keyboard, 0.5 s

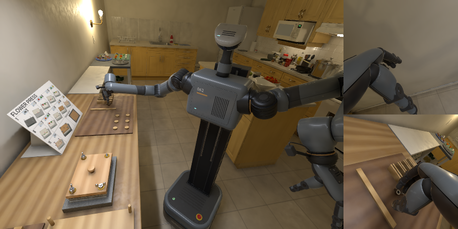R -462 601 1124, 1 100 -1, -58 1 81, 27, tips 17 25 124, 25 68 125, 6 68 125, -13 40 66. L 444 432 251, 0 100 1, -42 -1 91, 96, tips 17 13 122, 29 -106 123, 6 -107 125, -18 -107 121. Camera 1548, 4 53 85, 100 -8 0

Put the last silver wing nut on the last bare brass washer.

R> a5 f22 w38 e3
